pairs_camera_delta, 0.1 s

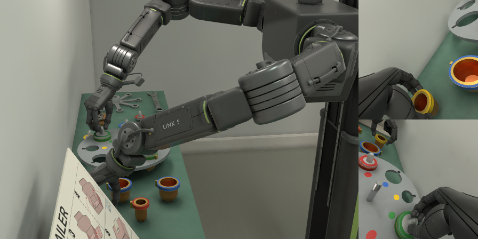R -217 22 1333, 0 92 40, -68 29 -68, 11, tips 13 27 104, 20 50 105, 5 51 105, -9 36 47, -18 35 43. L -172 187 1060, -1 92 39, 98 9 -19, 39, tips 13 -13 104, 20 -64 105, 5 -65 105, -9 -34 55, -18 -33 50. Base. Camera 1419, 1 -92 -39

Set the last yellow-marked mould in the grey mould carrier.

R: position x=+0 y=-22 z=-7 rotation rx=-0.2 ry=+1.6 rz=+0.6 grip=+8 thumb thumb_x=-1 thumb_y=-5 thumb_z=+0 index index_x=+0 index_y=+5 index_z=+0 middle middle_x=+0 middle_y=+4 middle_z=+0 ring ring_x=+0 ring_y=-3 ring_z=+4 little little_x=+0 little_y=-1 little_z=+3 | L: position x=+0 y=+0 z=+0 grip=-16 thumb thumb_x=+1 thumb_y=-15 thumb_z=-2 index index_x=-1 index_y=+6 index_z=-1 middle middle_x=+0 middle_y=+6 middle_z=-2 ring ring_x=+0 ring_y=+0 ring_z=-2 little little_x=+1 little_y=+0 little_z=-2 | base forward=+0 left=+0 turn_left=+0.0
